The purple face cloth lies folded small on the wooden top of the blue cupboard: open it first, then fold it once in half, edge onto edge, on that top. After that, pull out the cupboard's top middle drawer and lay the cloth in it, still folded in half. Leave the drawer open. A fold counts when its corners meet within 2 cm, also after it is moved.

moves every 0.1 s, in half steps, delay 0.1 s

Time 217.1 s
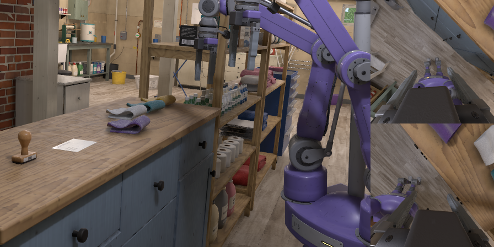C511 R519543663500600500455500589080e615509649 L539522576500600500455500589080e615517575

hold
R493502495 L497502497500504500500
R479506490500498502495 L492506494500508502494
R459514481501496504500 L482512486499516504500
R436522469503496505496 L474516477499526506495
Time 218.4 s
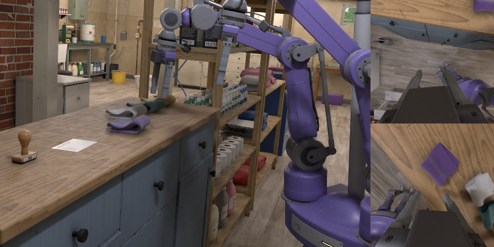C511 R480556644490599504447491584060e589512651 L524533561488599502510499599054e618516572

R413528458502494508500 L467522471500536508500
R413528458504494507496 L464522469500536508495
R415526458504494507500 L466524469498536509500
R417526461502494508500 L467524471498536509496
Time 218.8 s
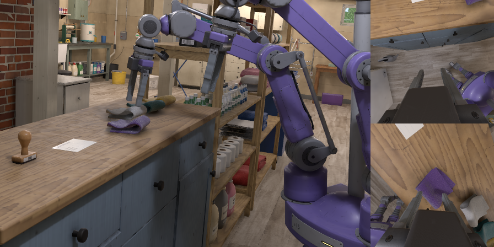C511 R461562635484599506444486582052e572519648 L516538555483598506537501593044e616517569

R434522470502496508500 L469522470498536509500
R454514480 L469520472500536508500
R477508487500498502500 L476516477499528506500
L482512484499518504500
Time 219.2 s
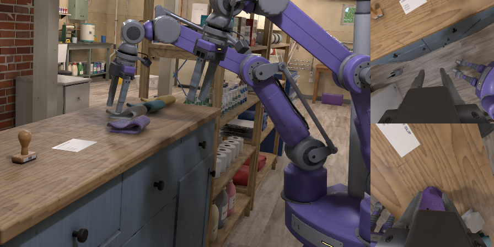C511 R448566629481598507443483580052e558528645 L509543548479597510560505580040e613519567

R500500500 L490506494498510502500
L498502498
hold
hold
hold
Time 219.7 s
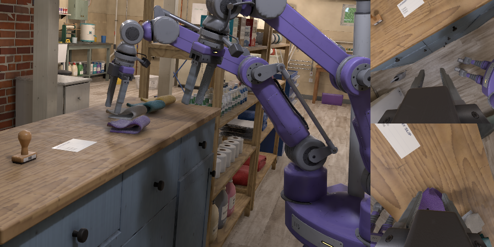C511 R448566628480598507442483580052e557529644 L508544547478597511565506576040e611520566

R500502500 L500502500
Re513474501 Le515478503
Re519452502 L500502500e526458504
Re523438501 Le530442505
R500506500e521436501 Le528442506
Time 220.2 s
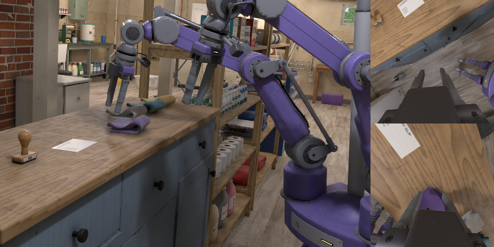C511 R448566629480598507442483580052e559525644 L508544547478597511565507576040e613516566

Re516438500 Le524444505
R500500500e510446500 L502500502e519450502
R500498500e506460499 L500498500e513462501
R500498500500500500500e504474499 Le504478501
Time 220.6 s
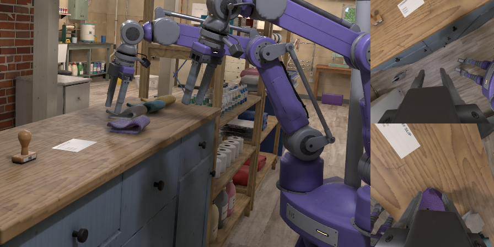C511 R448566628480598507442483580052e562512644 L508544547478597511565507576040e619504567

hold
R502500502
hold
hold
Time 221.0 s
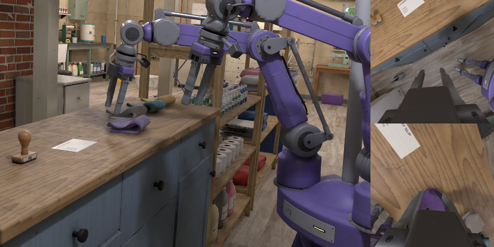C511 R448567628480598507442483580052e562508644 L507544547478597511565506576040e619501567

hold
R496506499499500496500
R498514500498500490500 L500500500
R498526502494498483500
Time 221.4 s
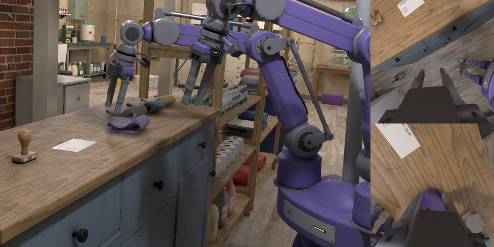C511 R448567628481598506442484580052e561509644 L508544547478597511565506576040e619501567

R497536503491498479500
R494538501493498479500
R496536501494498481500
R498532500
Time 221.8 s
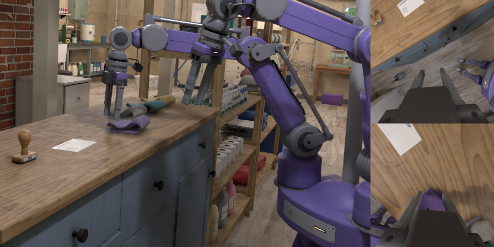C511 R447574629495600502440495580052e553515644 L508544547478597511565506576040e619501567

R500528502499500496500
R500520500
R500512500
R500506498
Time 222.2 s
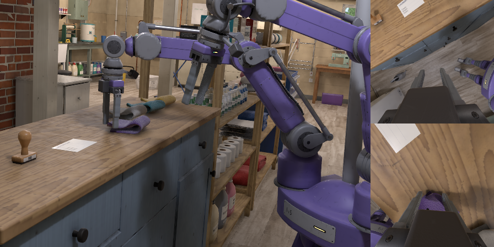C511 R447580629500600500439500579052e550518644 L508544547478597511565506576040e619501567

hold
R500500500
R500500500500500500486
hold
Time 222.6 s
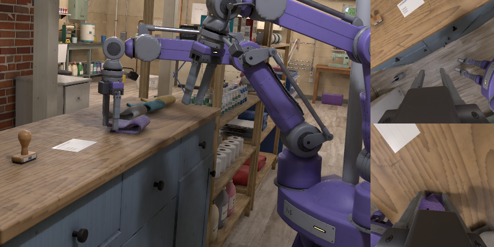C511 R447581629500600500439500579052e550518644 L508544547478597511565506576040e619501567

hold
R500498500
R500498500500500500490
R498500500500500500490
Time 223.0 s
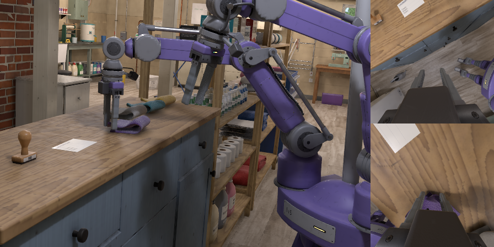C511 R447581629500600500439500579032e550518644 L508544547478597511565506576040e619501567

R498500498500500500490
R500500500500500500490
R500500500500500500491
R500500500500500500491
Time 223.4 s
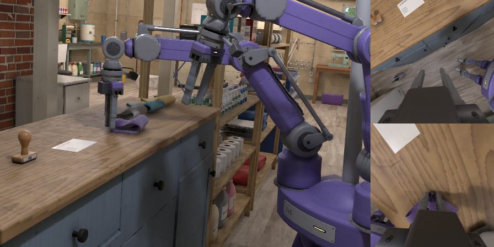C511 R446581629500600500439500579018e549518644 L508544547478597511565506576040e619501567

R500500498500500500491
R500500500500500500495
R500500502
hold
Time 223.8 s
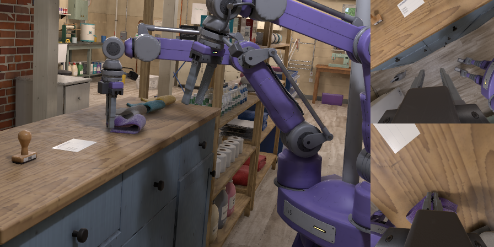C511 R446581629500600500439500579004e549518644 L508544547478597511565506576040e619501567

hold
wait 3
R493498504
R482496510
R465494518
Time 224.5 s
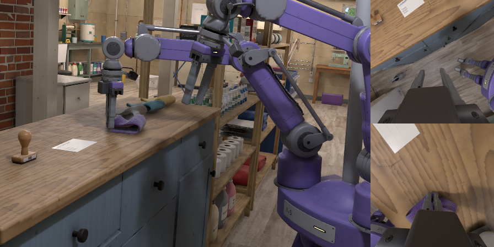C511 R446581629500600500439500579004e549518644 L508544547478597511565506576040e619501567

R452492525500500502500
R447494526502504508500
R445496527506510517500
R443498529509514523500
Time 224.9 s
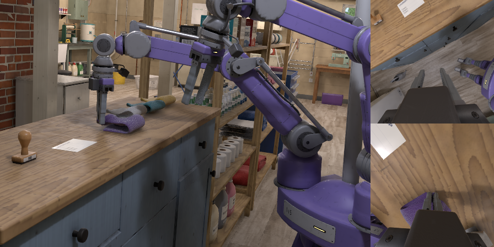C511 R437579634498600500440499580004e541526645 L508544547478597511565506576040e619501567

R441498530510514526500
R439500530510514526500
R443500529510514524500
R458500522508510519500
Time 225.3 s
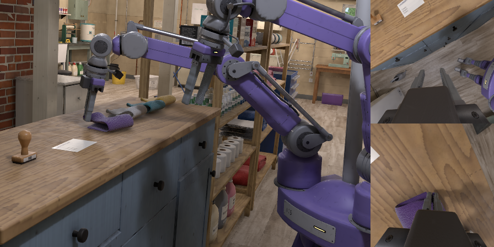C511 R424579640481598508450483585004e538529646 L508544547478597511565506576040e619501567

R474498514505506513500
R487498505504504507500
R496500501
R500502500500500500500
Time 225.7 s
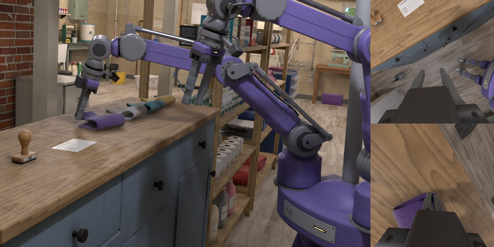C511 R417579643472595513457475587004e538530646 L508544547478597511565506576040e619501567

hold
hold
R502494500498504500500 L503500495
R506486499495510503500 L506500488
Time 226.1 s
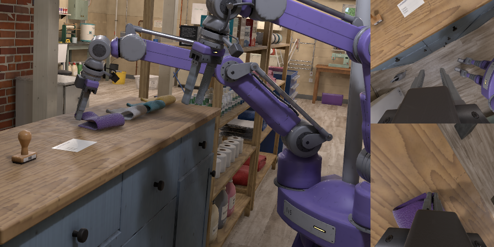C511 R417579643472595513457475587004e538530646 L508544547478597511565506576040e619501567

R514474497491518504500 L509498477
R520462496489524505500 L511498469
R524458497491528506500 L515498466
R528456498498532509500 L514498464
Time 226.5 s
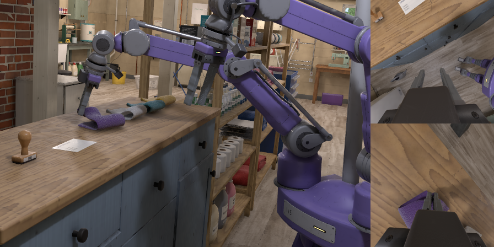C511 R419575643471595511466479592004e541526646 L509544543478597511565506576040e620501567

R534456496502534508500 L514498464
R538458497506532509500 L515498466
R542464495507530513500 L511498475
R543468490508526517500 L507500484
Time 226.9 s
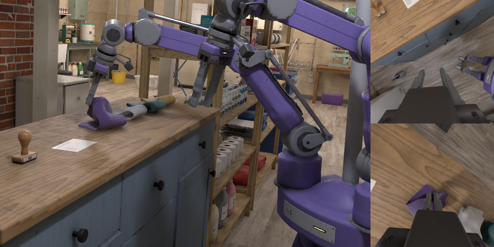C511 R427564642468593518493478597004e549518645 L513543535478597511565506576040e621501566

R546472485509520523500
R547476483512516528500
R548484479513514530500
R549490472512512528500
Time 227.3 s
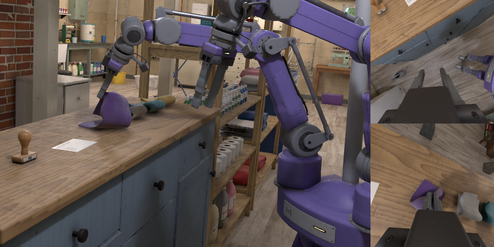C511 R437558640457585531513472595004e565507644 L513543533478597511565506576040e621501565

R554500457516506525500
R559510444519498522500
R559520435523494519500
R554530432524492517500
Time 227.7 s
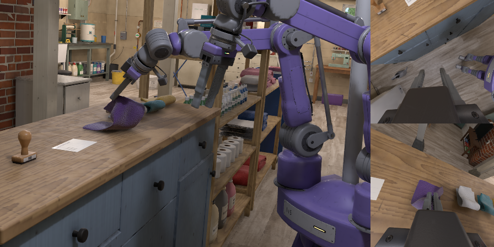C511 R449558631442570541523465591004e581501644 L513543533478597511565506576040e621501565

R547540434525490513500
R543548437528488506500
R538552442530486504500
R532548450527488502500
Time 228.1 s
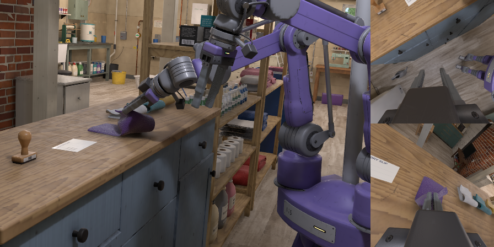C511 R460566617432555549520450584004e584500641 L513543533478597511565506576040e621501565

R521536465521492501500
R511522477512494499500
R506510490506496499500
R502504498
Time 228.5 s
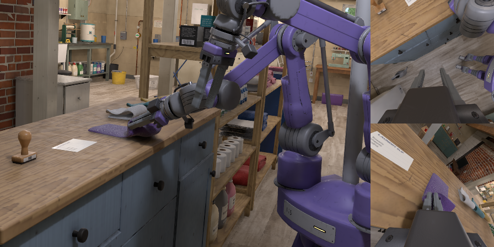C511 R465574608428546552516438577004e581502636 L513543533478597511565506576040e621501565

hold
hold
hold
R500498500500500500510
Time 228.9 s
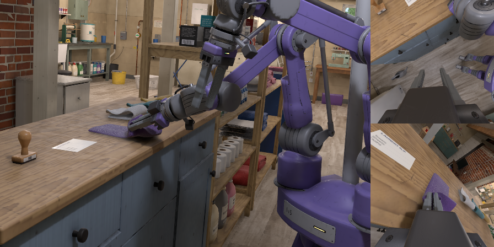C511 R465574608427545552515437576004e581502636 L513543533478597511565506576040e621501565

R502498500500500500521
R504498499
R503498497500500500520
R503496497
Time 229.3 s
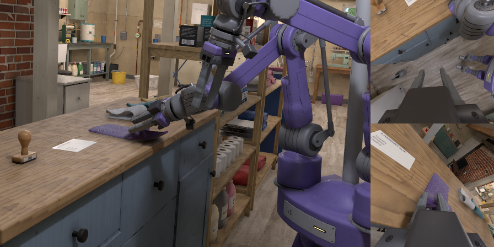C511 R466574608427545552515437576030e581502636 L513543533478597511565506576040e621501565

R505494497500500500514
R514486491
R521476483500500498504
R519470483494500491500
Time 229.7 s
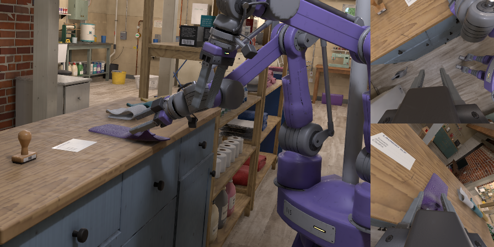C511 R468572606427546552515437576048e582502637 L513543533478597511565506576040e621501565

R512468491487500480500
R507468496482500473500
R504470501479502472500
R501474506478504474500
